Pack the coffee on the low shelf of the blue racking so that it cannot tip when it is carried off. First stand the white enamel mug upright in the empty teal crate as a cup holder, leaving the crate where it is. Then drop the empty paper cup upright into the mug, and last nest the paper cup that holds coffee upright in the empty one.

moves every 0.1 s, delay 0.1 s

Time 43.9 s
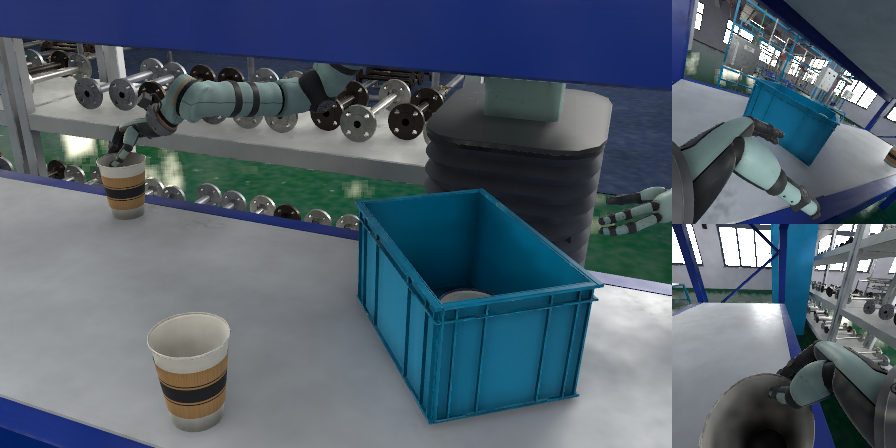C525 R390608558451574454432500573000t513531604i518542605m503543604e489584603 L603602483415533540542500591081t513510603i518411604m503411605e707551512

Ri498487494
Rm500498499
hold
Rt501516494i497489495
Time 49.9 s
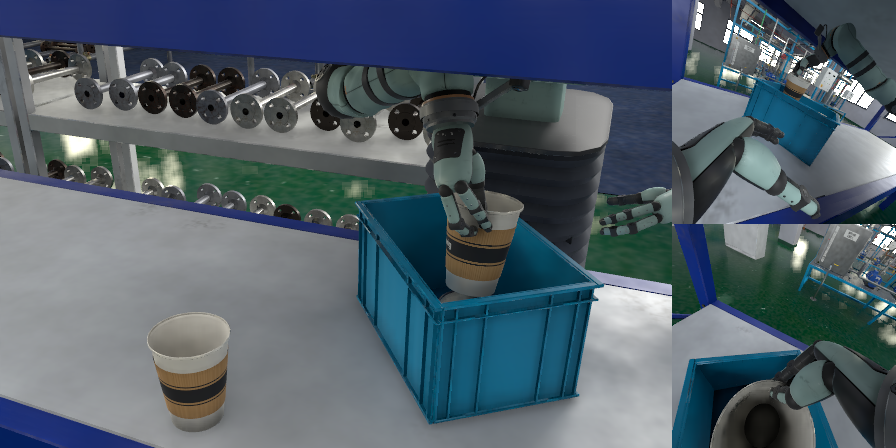C525 R541580421541591502456522413000t511531604i519537604m503543604e503560506 L604602483415533540542500591081t513510603i518411604m503411605e707551512

hold
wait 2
R499498502i497493497m501493496
hold
hold
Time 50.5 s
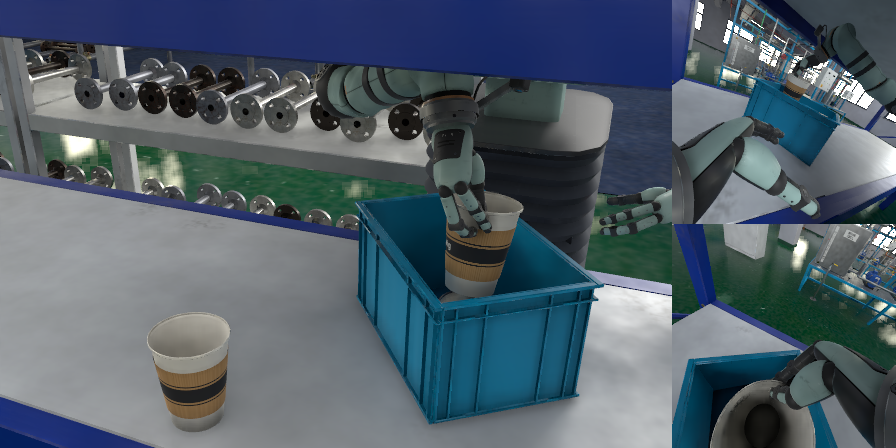C525 R540580422541591502456522413000t511531604i518539604m504542603e503560506 L604602483415533540542500591081t513510603i518411604m503411605e707551512

hold
R500500501499495498500t508518493i501492497m500497498
R500503500499490497500
R499505499499486497500
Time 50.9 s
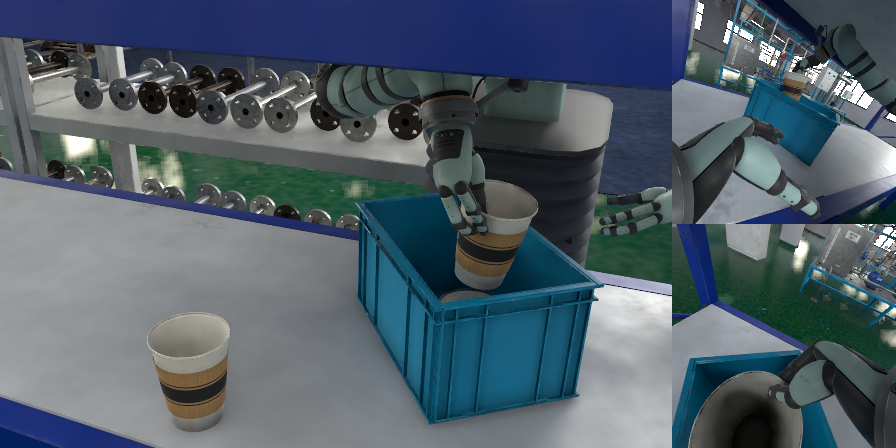C525 R541580421543590504461522411000t515531604i517541605m504539602e502560506 L604602483415533540542500591081t513510603i518411604m503411605e707551512

R500507499499484496500t504517493i498489495
R501509499499484495500
R502511499500484496500
R503514500500485498500i497487494m499498499
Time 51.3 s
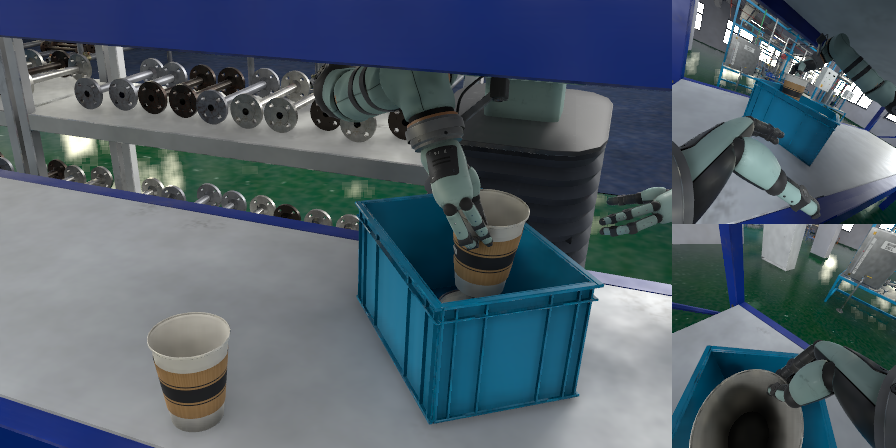C525 R541585421546588514485523404000t516532604i519541605m505540602e503560506 L603602483415533540542500591081t513510603i518411604m503411605e707551512

R504515501500487499500
R503516501500492500500
R501518501i499488495m500499500
R499517502
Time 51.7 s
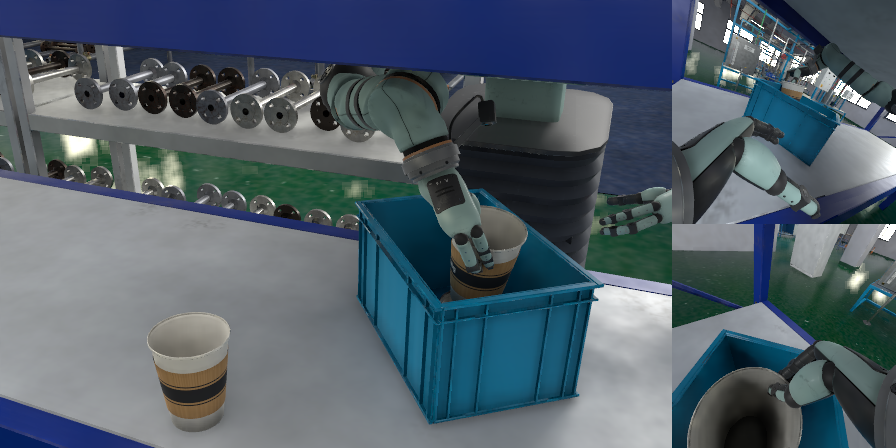C525 R542592421544587522501524403000t516532604i516542605m503539602e505560505 L604602483415533540542500591081t513510603i518411604m503411605e707551512

R499515502t502516493
R500514501t500515494m500501501
R500512501
R500510502
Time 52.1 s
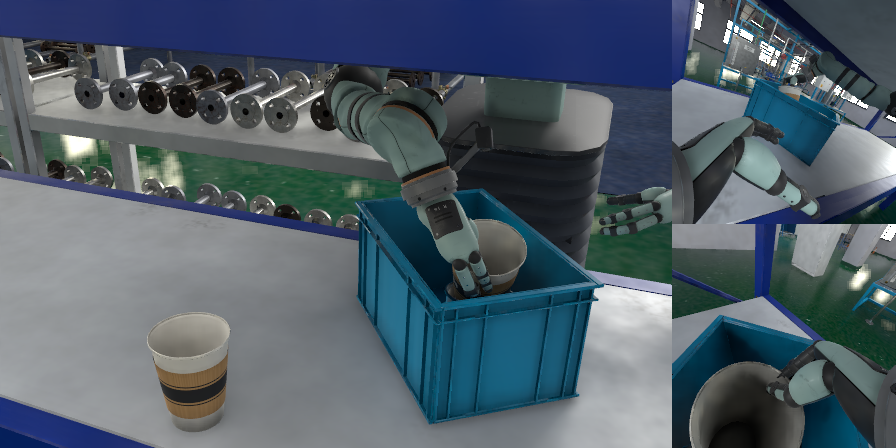C525 R542599421544587522501524403000t518532604i518542606m504539602e507562506 L603602483415533540542500591081t513510603i518411604m503411605e707551512

R500508502
R500505502t497515494i499488495
hold
hold
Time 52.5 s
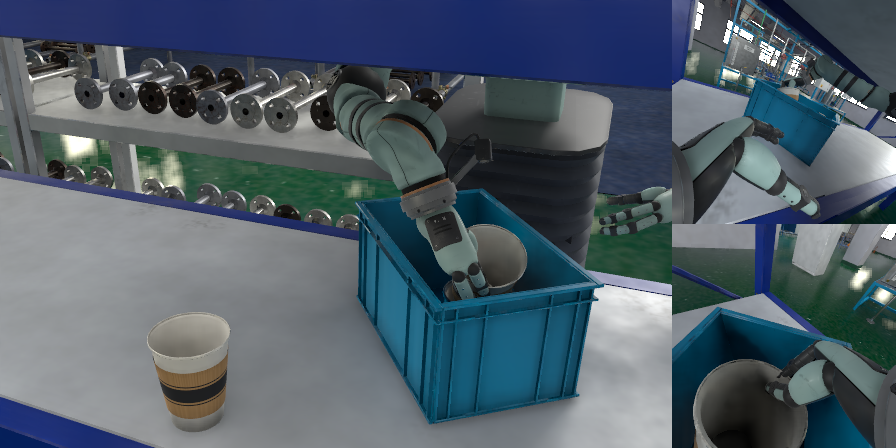C525 R542602421544587522501524403000t520531604i519543606m504540603e507562506 L604602483415533540542500591081t513510603i518411604m503411605e707551512

Rt494516494
Rt496513496i496490496
R500501502t498505499i498497499
R500500502t500499500i500501500
R501498503i501502501m500502500
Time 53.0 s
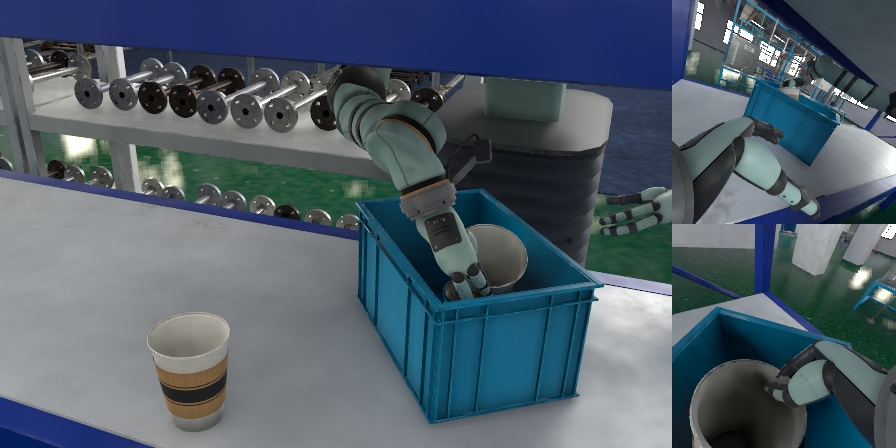C525 R542602420544587522501524403000t520529604i521543606m504540603e507562506 L604602483415533540542500591081t513510603i518411604m503411605e707551512

R501497504t500499500i501502501m500503500
R501495506t499499500i500503501m500504500
R502495509t498495500i501506500m500507501
R503496511t495487500i499516499m500513502
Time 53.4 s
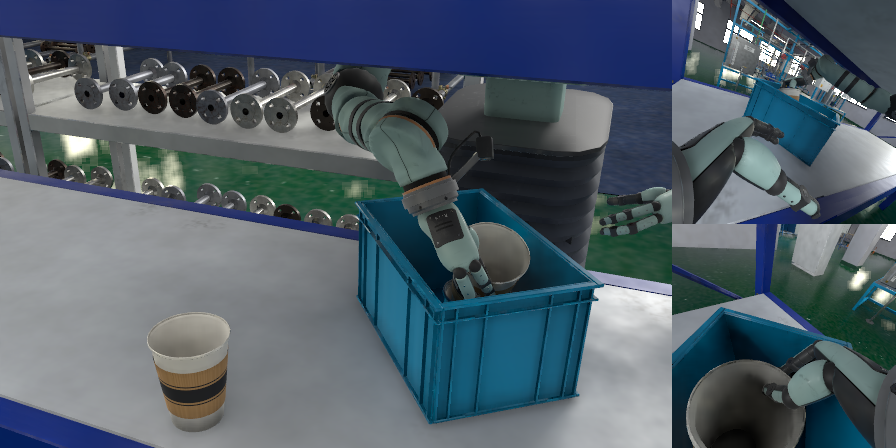C525 R543601423544587522501524403005t520527604i521546607m504544603e506564508 L604602483415533540542500591081t513510603i518411604m503411605e707551512

R504496512t494490500i498510499m500513502e493505506
R505498513i498511499
R504498512t496499500i497504499m500505501
R503498510500500499500t498502500
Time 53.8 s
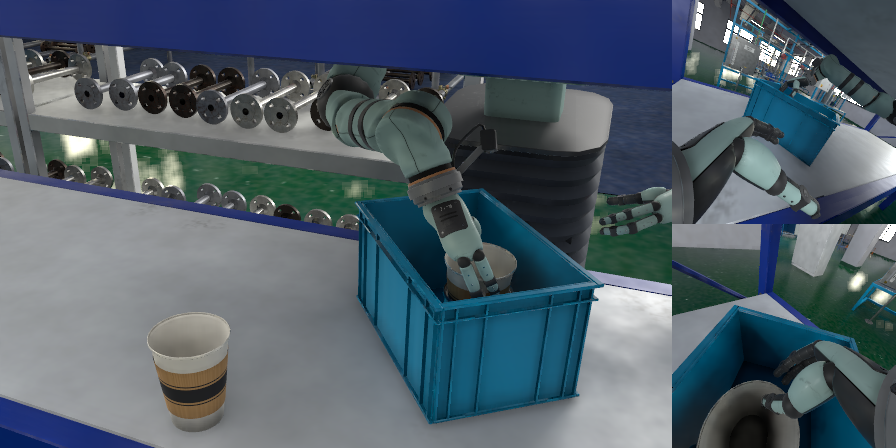C525 R545600427543588521501523403027t514517604i519558606m503557605e503567511 L603602483415533540542500591081t513510603i518411604m503411605e707551512

R502499507t499503500
R501499504t499503500
hold
hold
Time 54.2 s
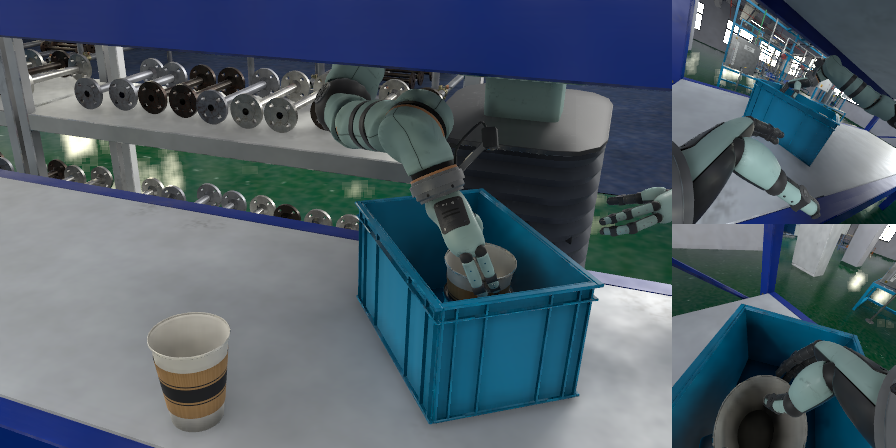C525 R546600429544587521501523403025t513520605i518558606m503558605e502569512 L603602483415533540542500591081t513510603i518411604m503411605e707551512

R499489501t500498500i500502500m500503500
R498479501t500492500i500508500m500508500
R494469500t500486500i500513500m500514500
R488463498500501499500t500483500i500517500m500517500
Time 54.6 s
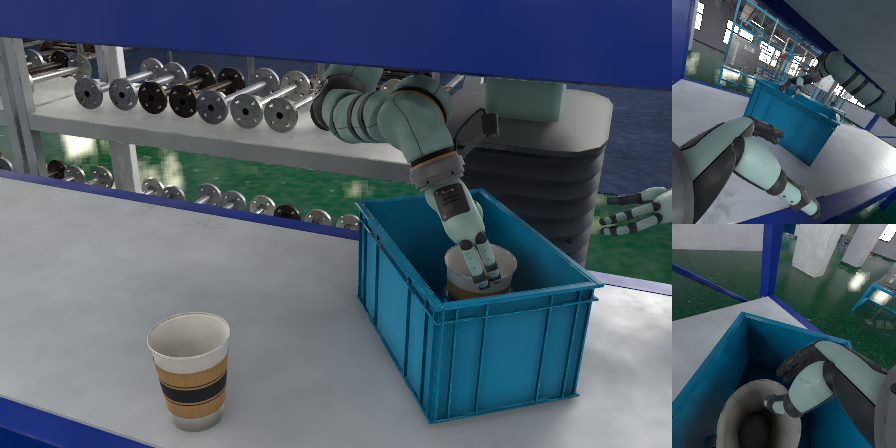C525 R545592429544587521501523403037t513515605i518565606m503565606e501566510 L603602483415533540542500591081t513510603i518411604m503411605e707551512

R472472495500506495500t500481500i500518500m500518500
R457484492501511491500t500482499i500518499m500518500
R452493491501514489500t500482496i500518496m500519497
R452496491499514488500t500483494i500517493m500516495
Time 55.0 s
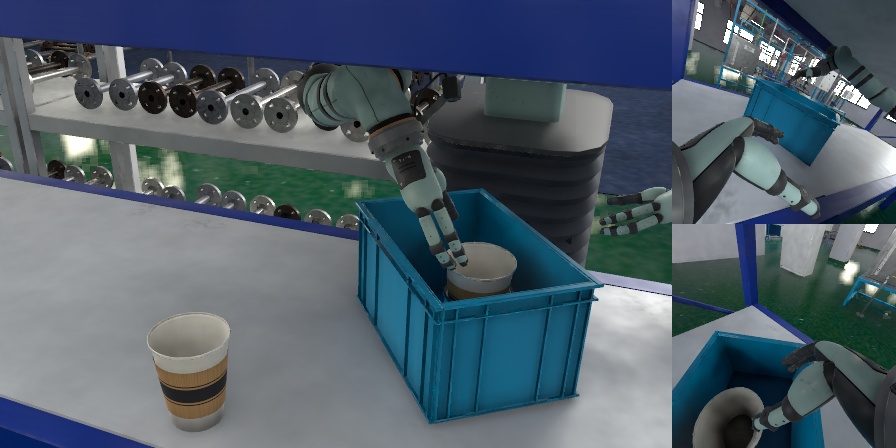C525 R529584425557581515489525404081t513493604i518588605m503587605e493562512 L603602483415533540542500591081t513510603i518411604m503411605e707551512

R454498492498514489500t502483491i500515491m500516491
R456499493497515489500t500487493i500512492m500511493
R456501493496515490500t499493495i500508494
R456501494495515491500t499497498i500504496
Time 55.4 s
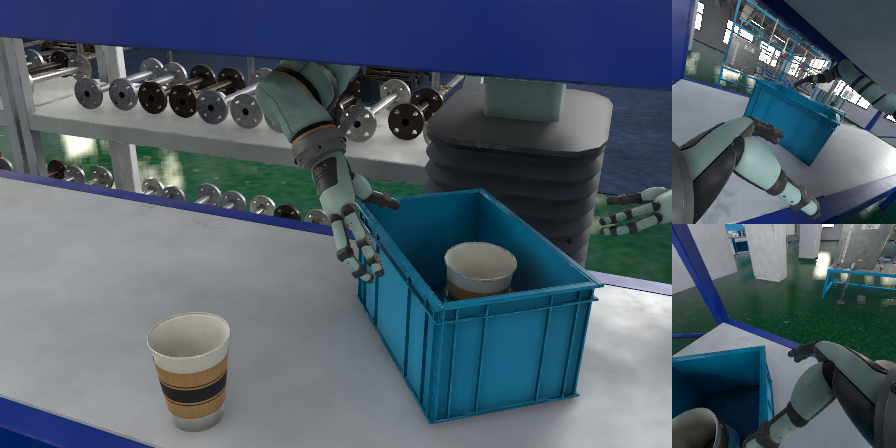C525 R509584420571570497472524407081t513476596i518601598m503602597e488563516 L603602483415533540542500591081t513510603i518411604m503411605e707551512

R456501495494516493500
R456501497493517494500
R456502499493517497500
R456502500493517499500
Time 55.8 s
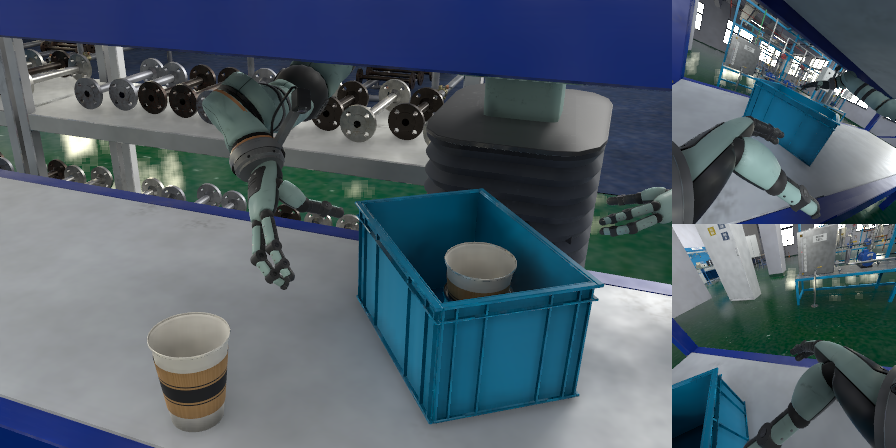C525 R489585417573562473452519414081t513475595i518603596m503603597e484566521 L603602483415533540542500591081t513510603i518411604m503411605e707551512

R458503502494517502500
R459503504496517505500
R461504506497517507500
R464505507499516509500
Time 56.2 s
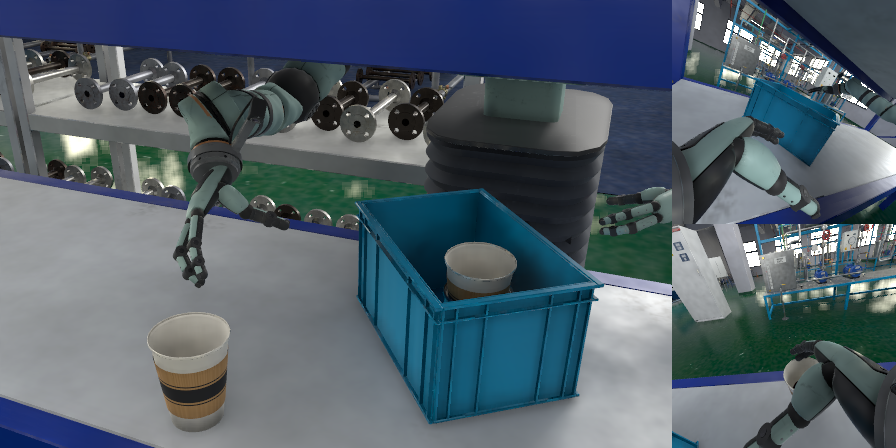C525 R470587418560563451431510429081t513475595i518603596m503603597e480568527 L603602483415533540542500591081t513510603i518411604m503411605e707551512

R467506506501516510500
R470508503501515509500
R480511498501512507500
R491511494501508505500
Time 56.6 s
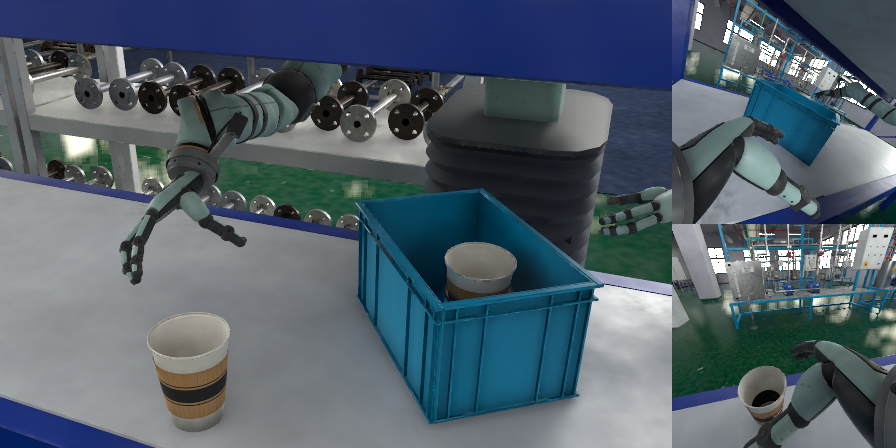C525 R457591418540570441417502445081t513475595i518603596m503603597e480569528 L603602483415533540542500591081t513510603i518411604m503411605e707551512

R497507495501504503500
hold
hold
hold
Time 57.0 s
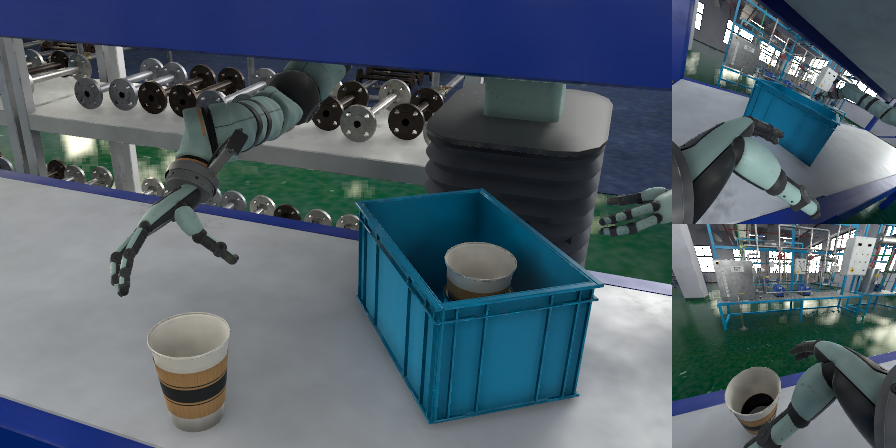C525 R456594417536572441415500448081t513475595i518603596m503603597e481568526 L603602483415533540542500591081t513510603i518411604m503411605e707551512

hold
hold
R501498500
hold
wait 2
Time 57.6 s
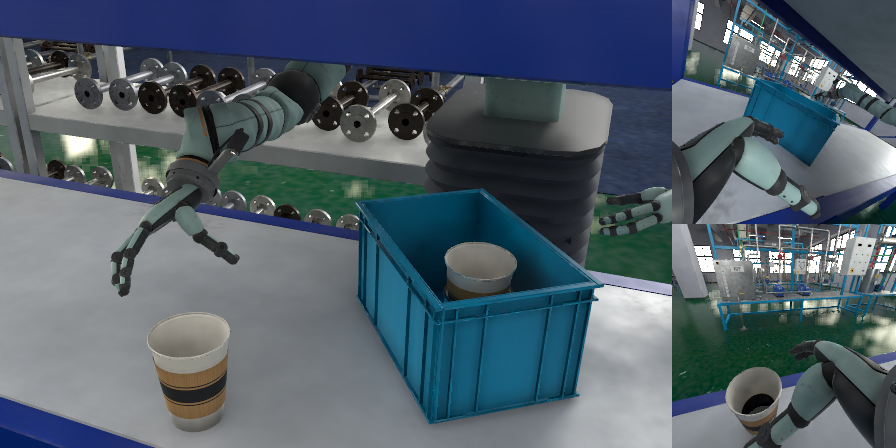C525 R456594417536572441415500448081t513475595i518603596m503603597e481568526 L603602483415533540542500591081t513510603i518411604m503411605e707551512

R504505491
R509512480
R512516473
R512519473
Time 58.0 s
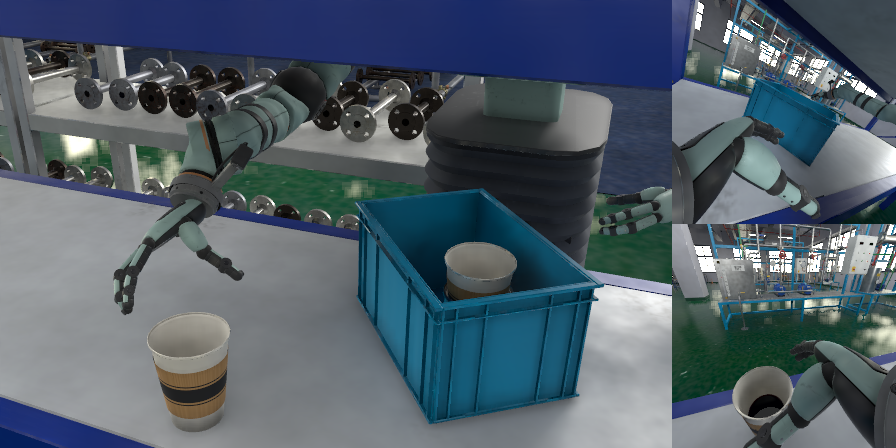C525 R459599409537572441415501448081t513475595i518603596m503603597e486564517 L603602483415533540542500591081t513510603i518411604m503411605e707551512

R508519483
R505516493
R504513501
R504510504
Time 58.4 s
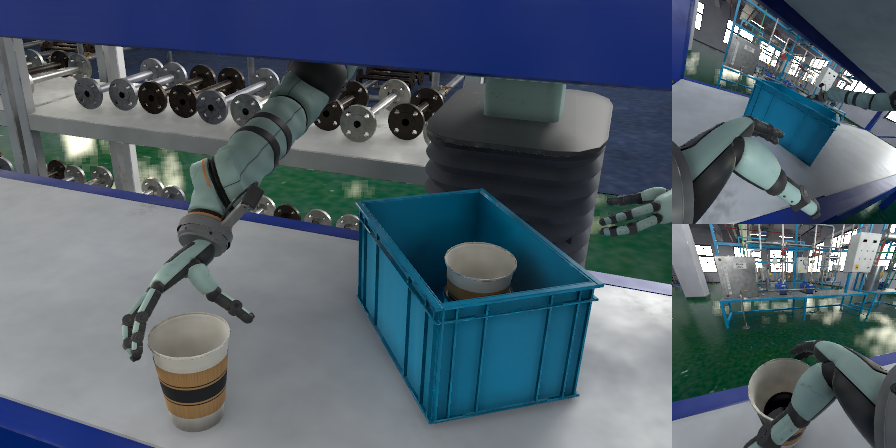C525 R462607403537572441415500448081t513475595i518603596m503603597e493554507 L603602483415533540542500591081t513510603i518411604m503411605e707551512

R503505504
hold
R501498503
Ri500499500
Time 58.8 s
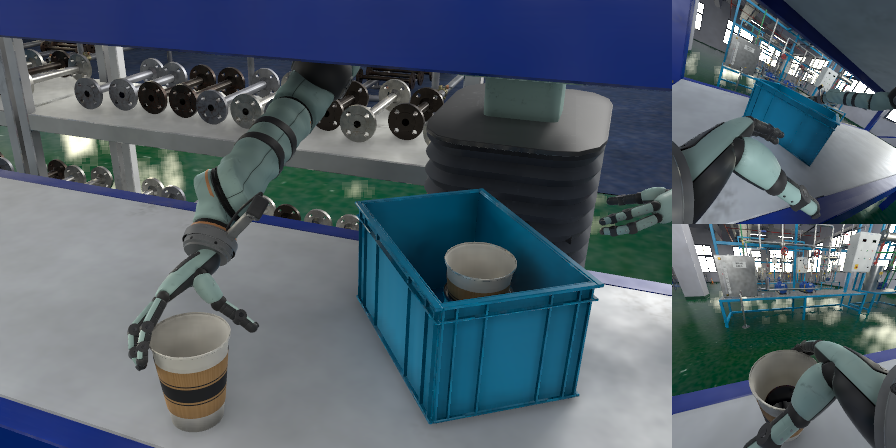C525 R462609404536572441415500448081t513475595i518604595m503603597e494554506 L603602483415533540542500591081t513510603i518411604m503411605e707551512

hold
hold
hold
Rt500505503i500496503m500496503
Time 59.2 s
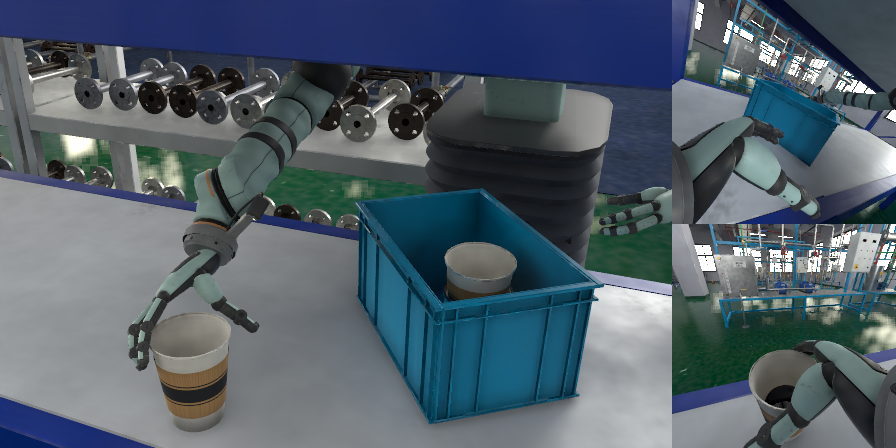C525 R462609404536572441415500448081t513475595i518603595m503603597e494554506 L603602483415533540542500591081t513510603i518411604m503411605e707551512

hold
Ri500501499m500495503
Ri500503498m500495503
Rm500495503
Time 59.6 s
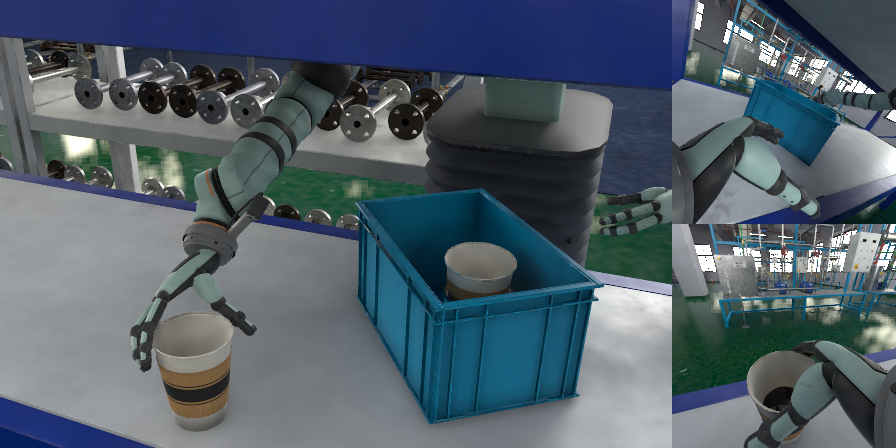C525 R462609404536572441415500448081t513480598i518602596m503598600e494554506 L603602483415533540542500591081t513510603i518411604m503411605e707551512

Rt500501501m500496503
Rt500503502m500496503
Rm500496503
Rt500503501m500495502
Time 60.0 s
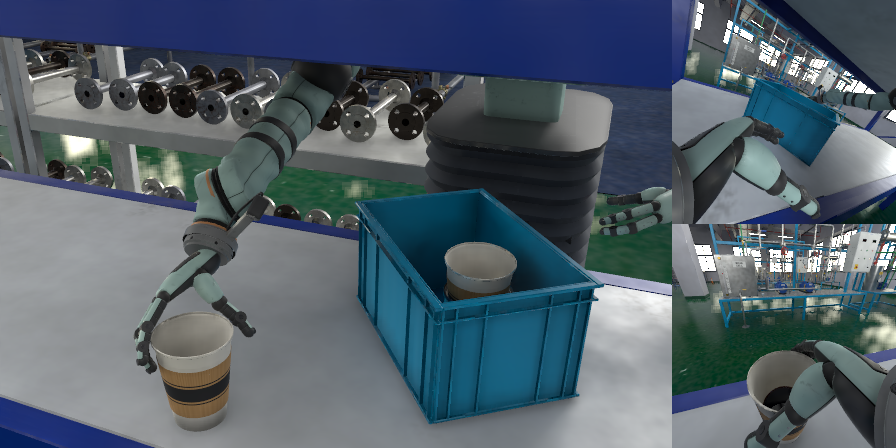C525 R462609404536572441415500448081t513482600i518604595m503593604e494554506 L603602483415533540542500591081t513510603i518411604m503411605e707551512

Rm500494502
Rm500499501
Rt500501501m500501500
Rt500502501m500501499
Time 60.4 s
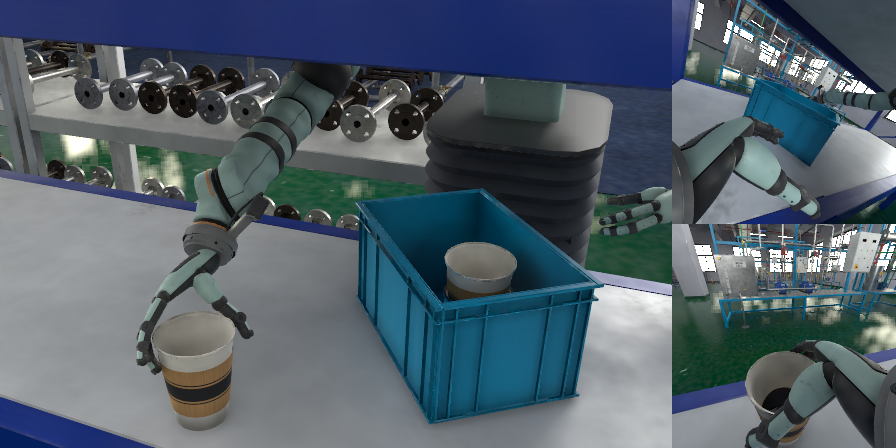C525 R462609404536572441415500448081t513484600i518604595m503590605e494554506 L603602483415533540542500591081t513510603i518411604m503411605e707551512

hold
Rt500505503
hold
Rt500502501i500498501
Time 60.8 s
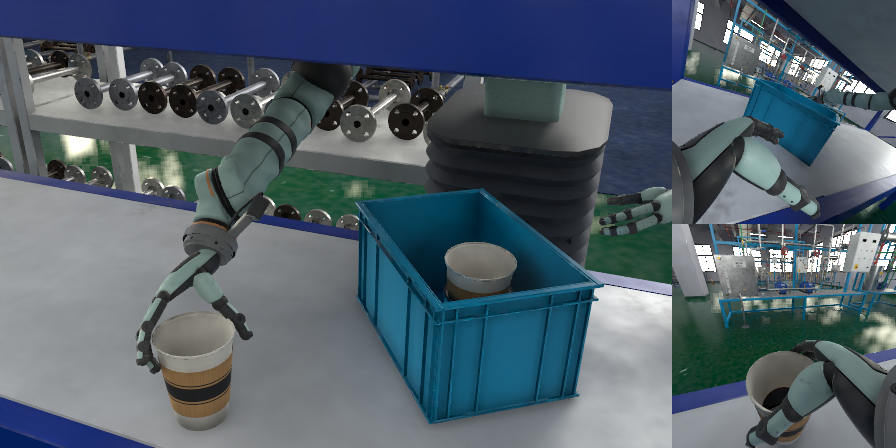C525 R462609404536572441415500448081t513486602i518604595m503592604e494554506 L603602483415533540542500591081t513510603i518411604m503411605e707551512

Rt500504501i500496502m500497501
Rt500509501i500493503m500494501
Rt500510502i500493503m500493501
Rm500493501
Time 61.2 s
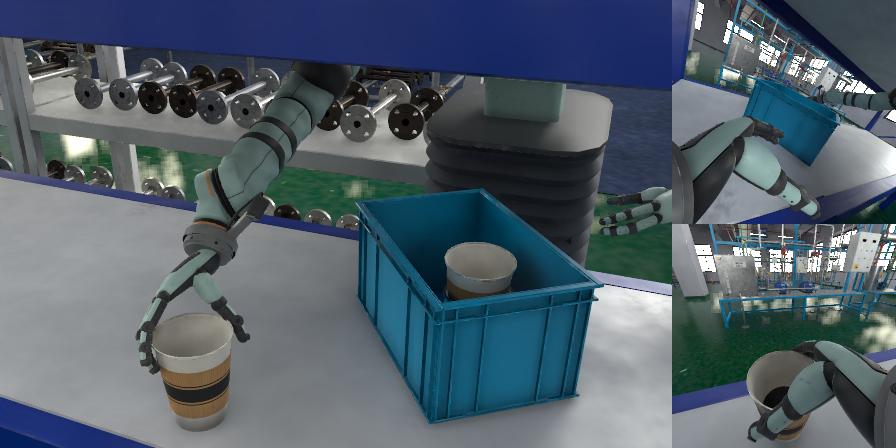C525 R462609404536572441415500448081t513493603i518598598m503590604e494554506 L603602483415533540542500591081t513510603i518411604m503411605e707551512

Ri500496502m500492501
hold
Rt500504501m500492502
Rt500505501i500497501
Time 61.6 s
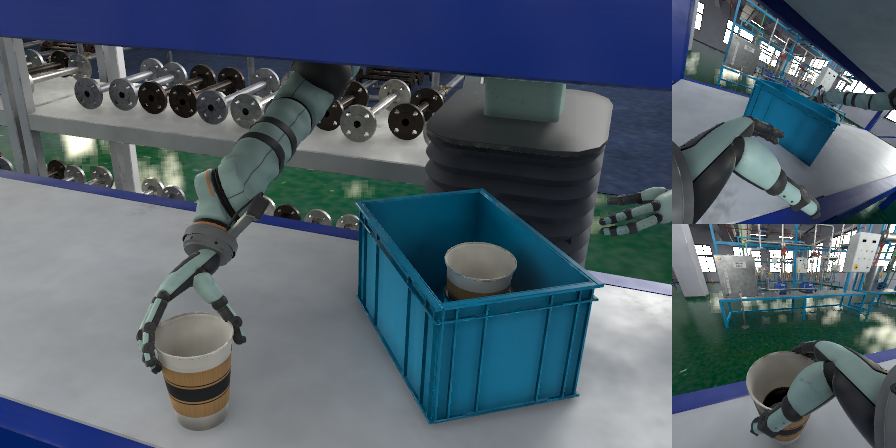C525 R462609404536572441415500448081t513495604i518595599m503588605e494554506 L603602483415533540542500591081t513510603i518411604m503411605e707551512

Ri500497501m500493501
Rt500505501
Rt500510503i499493504m500488500
Rm500488500
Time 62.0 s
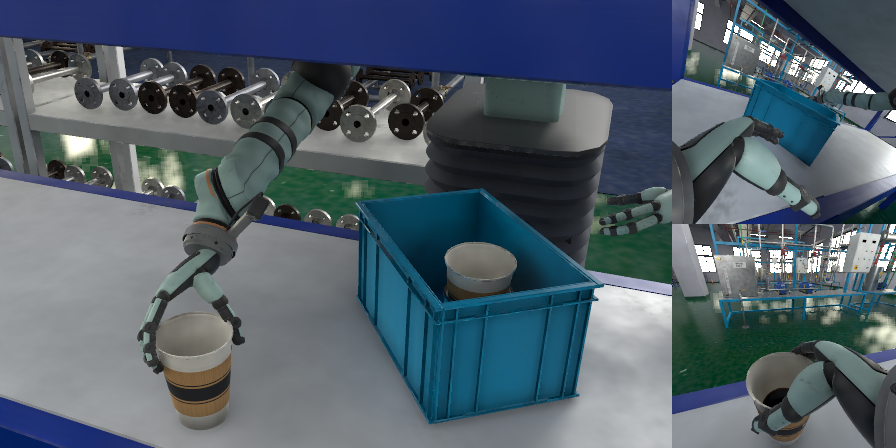C525 R462609404536572441415500448081t512496604i518593600m504587605e494554506 L603602483415533540542500591081t513510603i518411604m503411605e707551512

hold
Rm500489500
hold
Ri500494502
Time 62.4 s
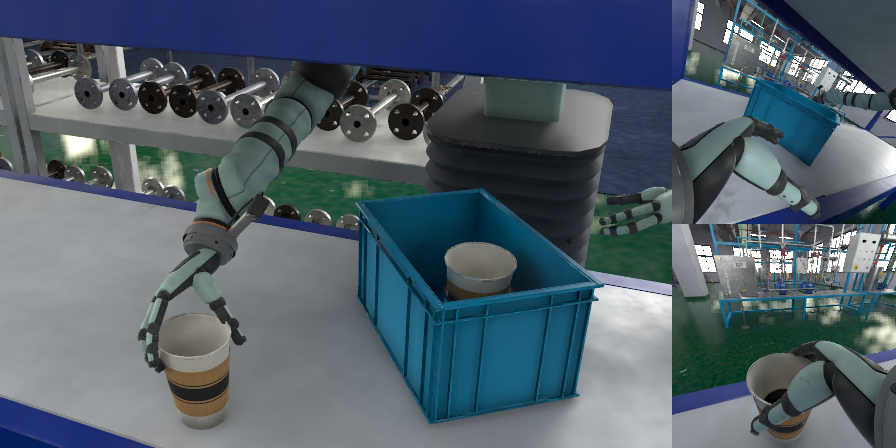C525 R462609404536572441415500448080t513496605i518592601m503585605e494554506 L603602483415533540542500591081t513510603i518411604m503411605e707551512

R501497502
R501489502
R501479502
R501475504
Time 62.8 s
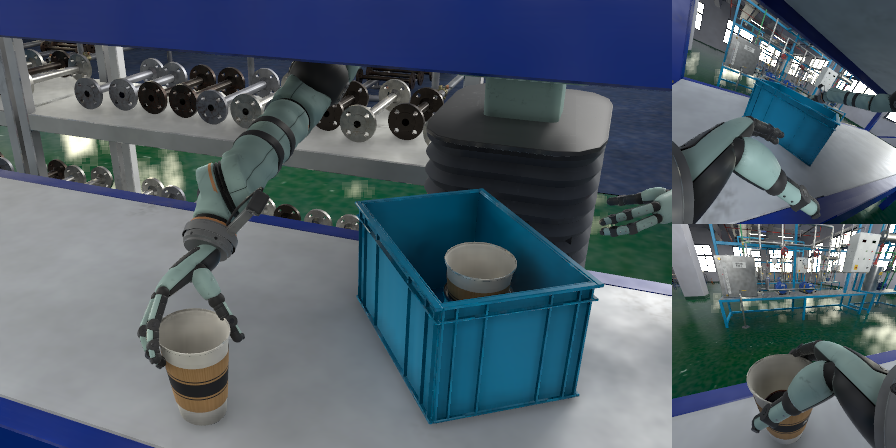C525 R462605403536572441415500448077t513497605i518591602m503584605e491558510 L603602483415533540542500591081t513510603i518411604m503411605e707551512

R500475504
R500484503
hold
hold
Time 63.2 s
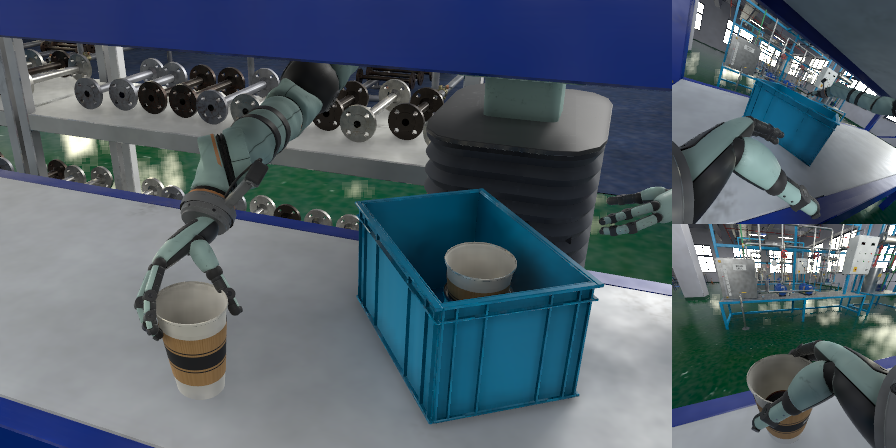C525 R462599404536572441415500448077t513498606i518590602m503584605e489560513 L603602483415533540542500591081t513510603i518411604m503411605e707551512

R504487502
R509475503499499499500t499508501i500498501
R517468506498497498500e493507510
R526466509498495498500
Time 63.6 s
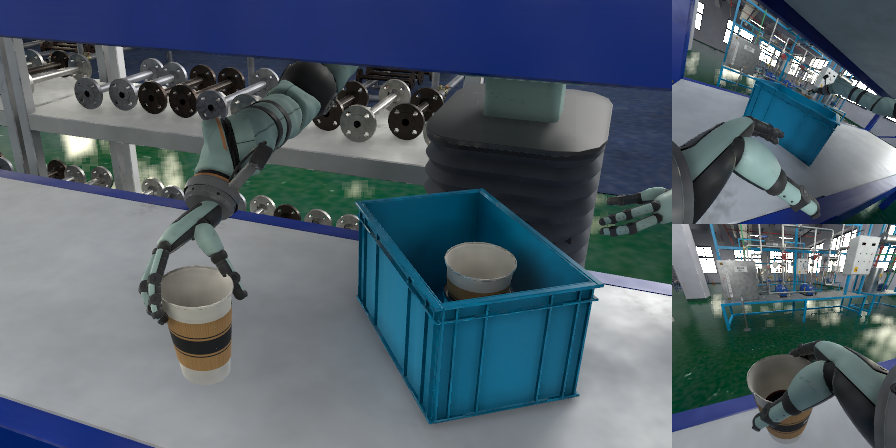C525 R466590405538571440416501446075t512499606i518591602m503583605e487563516 L603602483415533540542500591081t513510603i518411604m503411605e707551512

R533464510499494499500
R537465510499493499500
R540467511499491498500
R541468511500491498500
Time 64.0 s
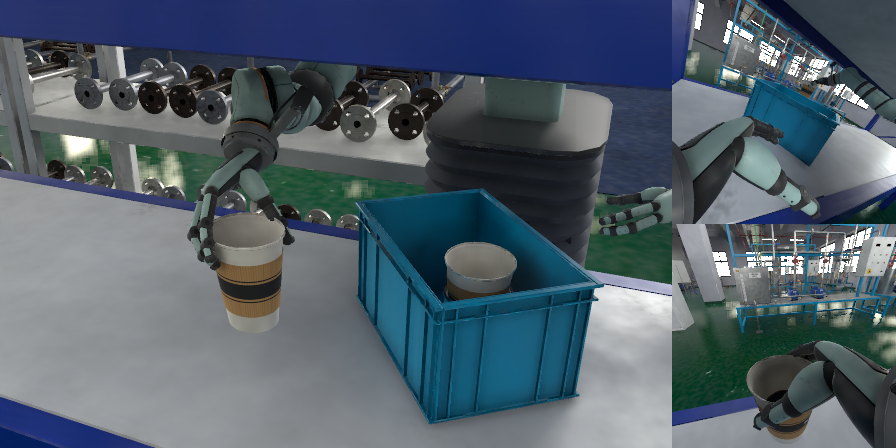C525 R482576409545569444421501438075t512499606i518591602m503583605e487567520 L603602483415533540542500591081t513510603i518411604m503411605e707551512

R542470513500491499500
R543473514499490499500
R544476516499490499500
R545479519500489499500
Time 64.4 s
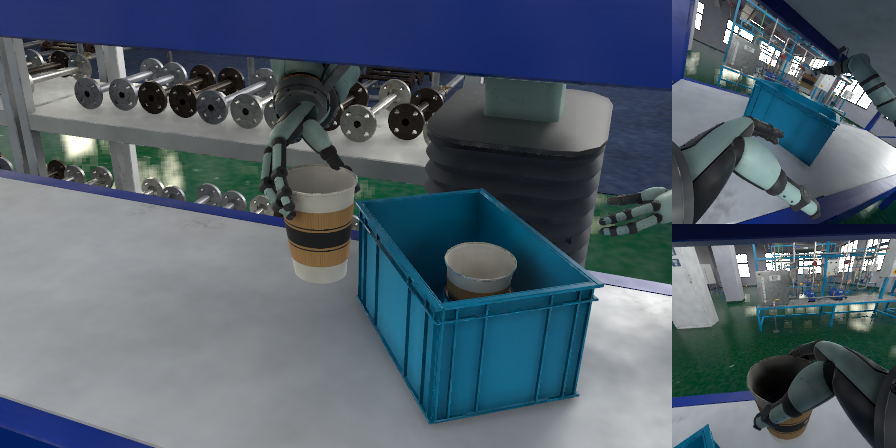C525 R501564415553568449430501429075t512499606i518591602m503583605e490570520 L603602483415533540542500591081t513510603i518411604m503411605e707551512

R546484521500489499500
R545489523500489499500e504506502
R544494525500488499500
R544498527501488499500
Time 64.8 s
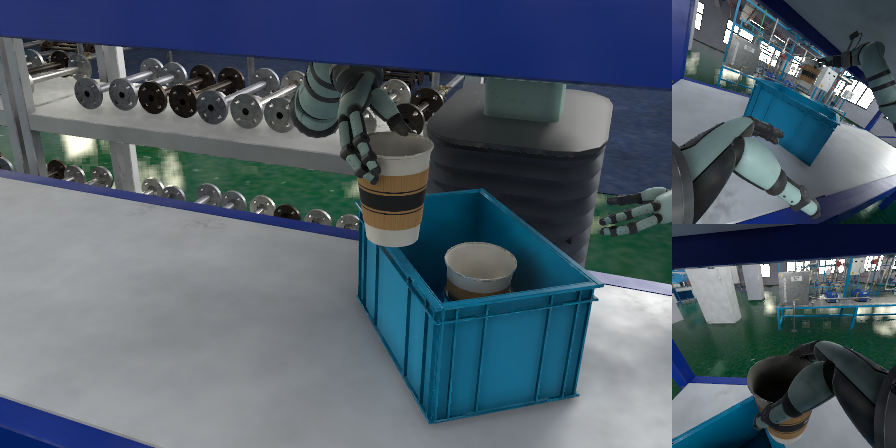C525 R522560425561568458442501418075t512499606i518591602m503583605e492573522 L604602483415533540542500591081t513510603i518411604m503411605e707551512

R544503527501488500500
R543507526500489500500t501506501i499499500
R538511524500491499500
R532514520500493499500
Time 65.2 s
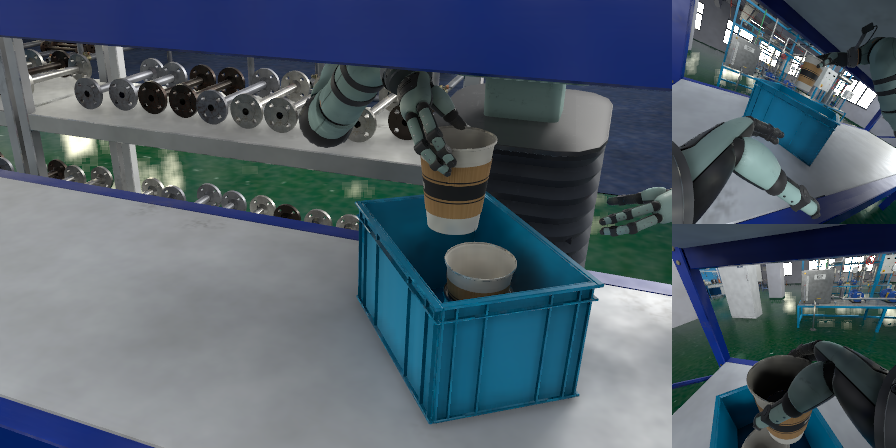C525 R540563437566568468455501411075t512499606i517591602m503583605e496579526 L604602483415533540542500591081t513510603i518411604m503411605e707551512

R523515514500495500500
R515513508
R507507504
hold
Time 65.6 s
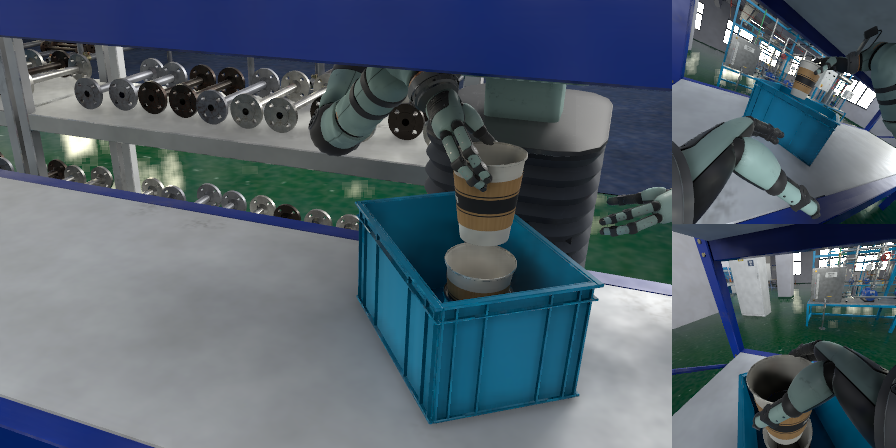C525 R548569441567568471459501409075t513499606i517591602m503583605e500583529 L603602483415533540542500591081t513510603i518411604m503411605e707551512

hold
hold
hold
hold
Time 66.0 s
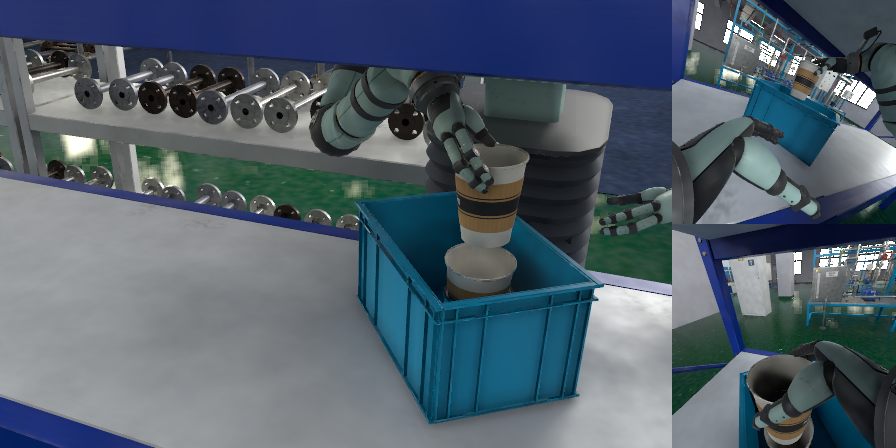C525 R548569441567568471459501409075t513499606i517591602m503583605e500583529 L603602483415533540542500591081t513510603i518411604m503411605e707551512

R499498502t499507501i501498501
hold
hold
hold
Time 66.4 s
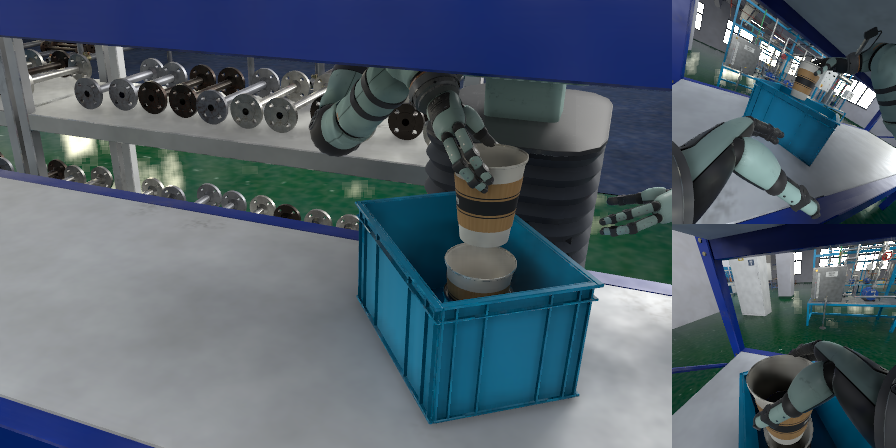C525 R548569441567568471459501409075t512499606i518591602m503583605e499583529 L603602483415533540542500591081t513510603i518411604m503411605e707551512

R498508498501500500500
R496517494502500499500
R497521496
R499522500
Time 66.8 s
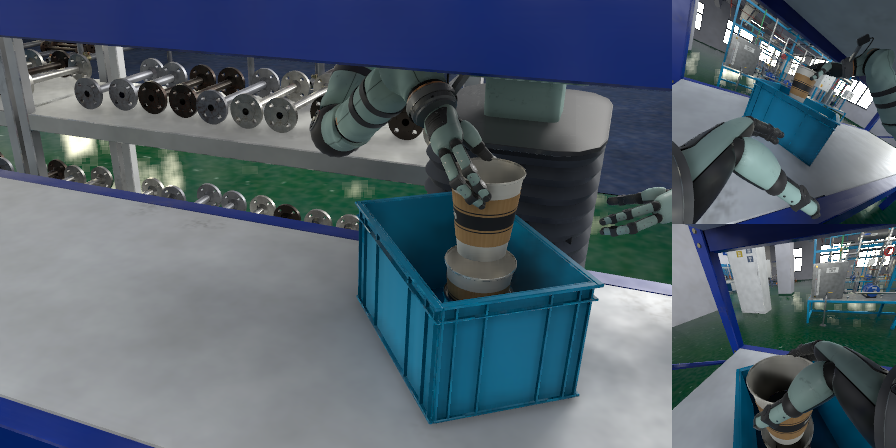C525 R547576439568568472459504409075t512499606i518591602m503583605e500584531 L603602483415533540542500591081t513510603i518411604m503411605e707551512

R500523502
R500523502
R499523501
R499521501
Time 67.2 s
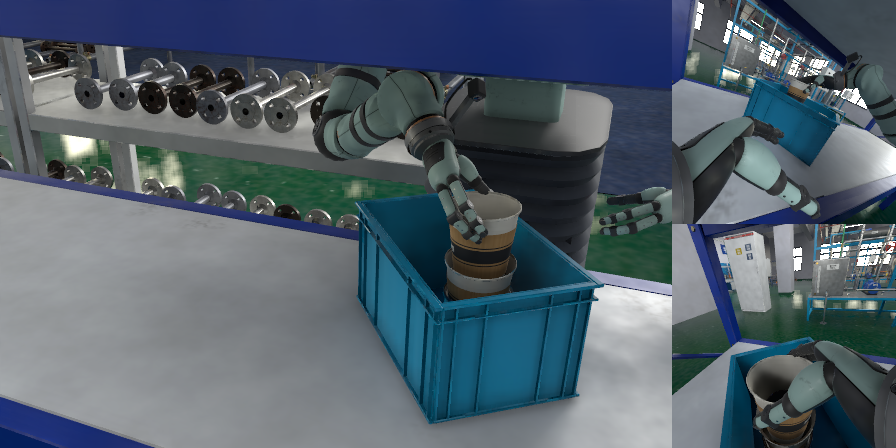C525 R547587439568568472459503409075t512499606i518591602m503583605e501588536 L604602483415533540542500591081t513510603i518411604m503411605e707551512

R499517501
R500512501
R500510502
R500509502
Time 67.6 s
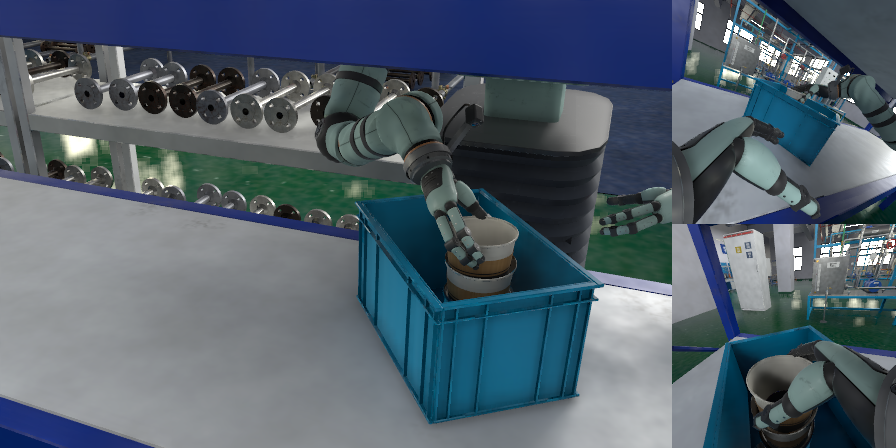C525 R547594439568568472459504409075t512499606i518591602m503583605e502589538 L603602483415533540542500591081t513510603i518411604m503411605e707551512

R499508501
R499507501
Rt501507501i499498501m500493501
R499503501
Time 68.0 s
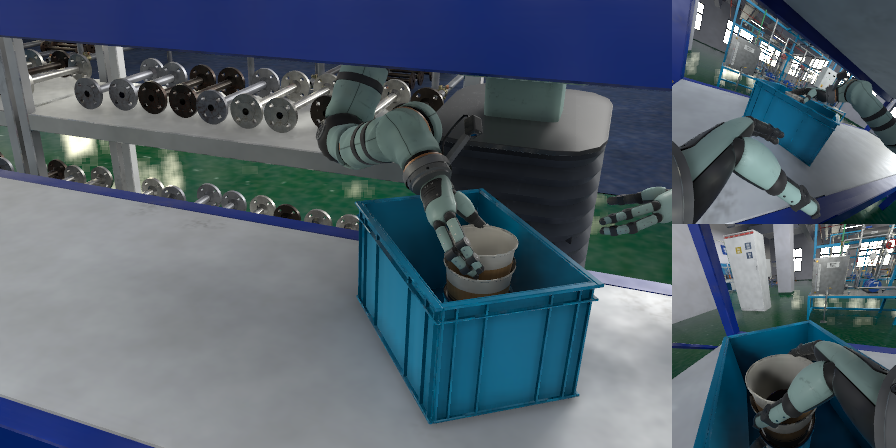C525 R547597439568568471459503409075t513499606i518591602m505583605e502590539 L604602483415533540542500591081t513510603i518411604m503411605e707551512

hold
hold
hold
R500501501t499505501m499496500
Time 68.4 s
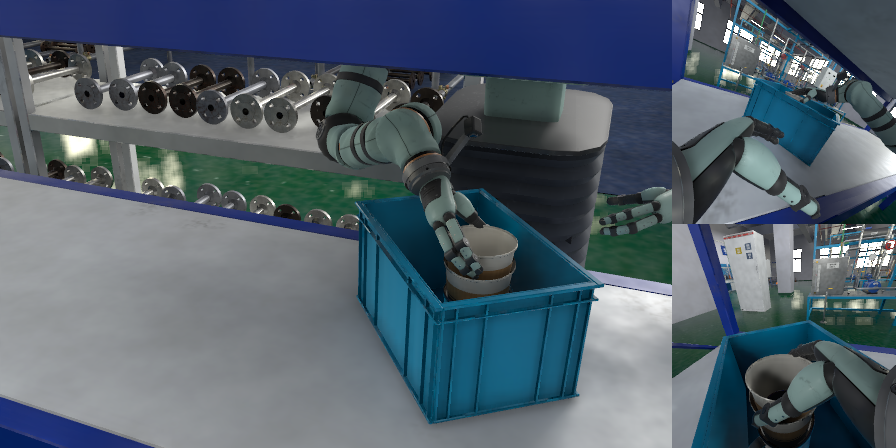C525 R546597439568568471459502409075t514500606i518591602m504582606e502590540 L604602483415533540542500591081t513510603i518411604m503411605e707551512

R500498501t499502500i500499500m500499500
R500496501t499500500i500501500m501500500
R500495501t500499500i500502499m501501500
R500495501t501499500i500502499m501502500
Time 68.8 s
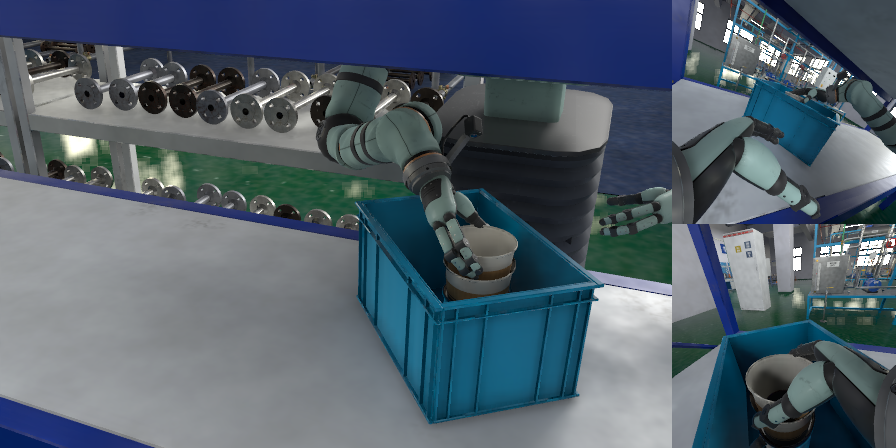C525 R547597439568568472459503409078t513498605i518593602m504583606e502590539 L603602483415533540542500591081t513510603i518411604m503411605e707551512

R500495501t501499500i500502498m501503500
R500495502t501496499i500506496m501508498
R499495501t499484493i500512492m500513495
R499495501t499482492i500509494m500515493
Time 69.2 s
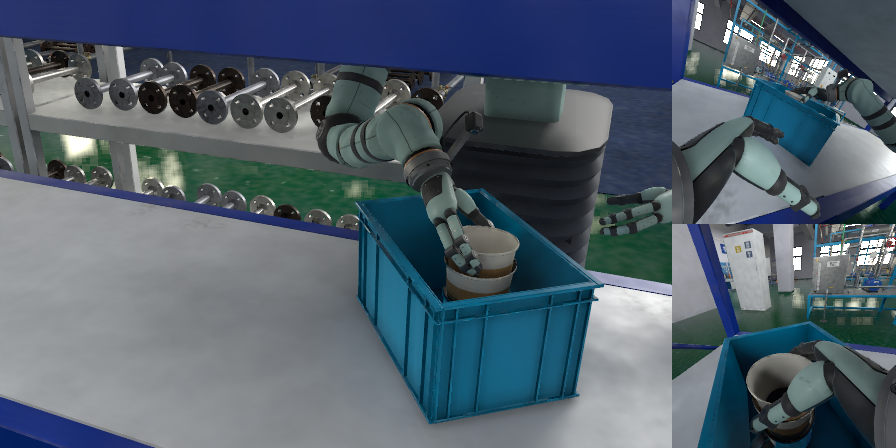C525 R547595439568568472459504409081t514492604i518599598m504590605e502590539 L604602483415533540542500591081t513510603i518411604m503411605e707551512

R499494501t499488495i500504498m500514493
R499487501t500496498i500499502m500509495
R499479503i500497503
R496471509499499500500t500501500i500496503m499501499
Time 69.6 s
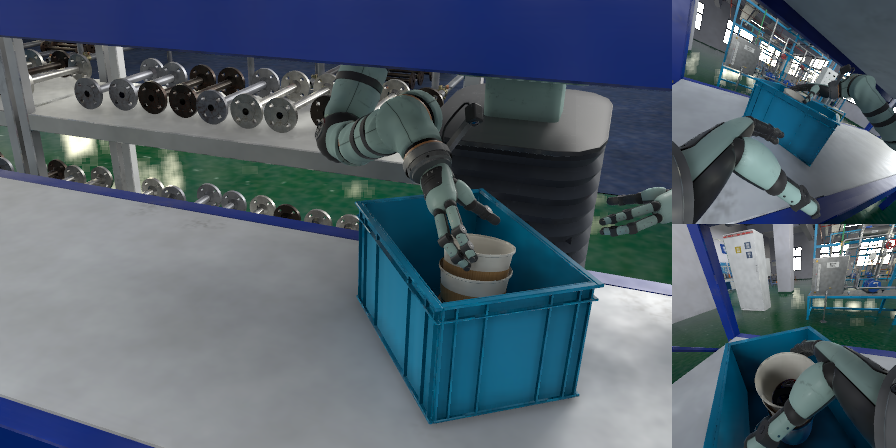C525 R546590439568568472459504409081t513481599i518603596m504604597e501589537 L603602483415533540542500591081t513510603i518411604m503411605e707551512

R491466517499497499500i500496503m499498501
R489469531499494498500i500496503m499495503
R489474544498491496500i500497502m500494503
R489477549497489496500t501500500
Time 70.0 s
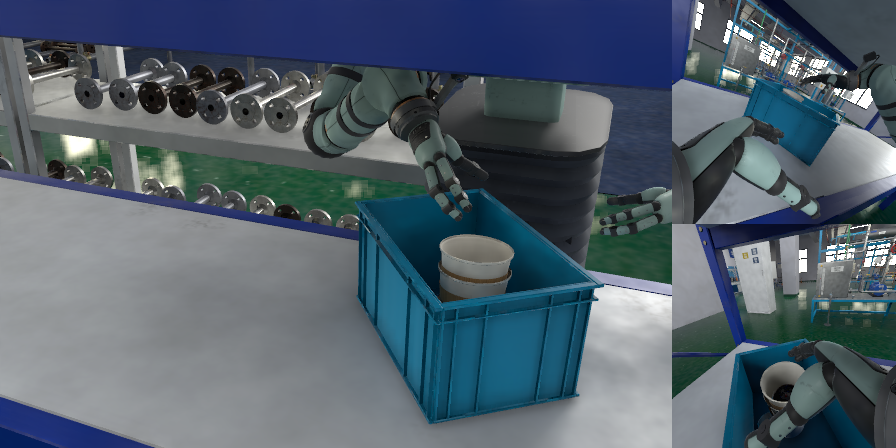C525 R542577452572565476466502406081t513481599i518598600m503601599e493588543 L603602483415533540542500591081t513510603i518411604m503411605e707551512

R490478550498489496500
R491478549499489495500
R492479546499489495500t499500500
R493484537499490496500t499500500
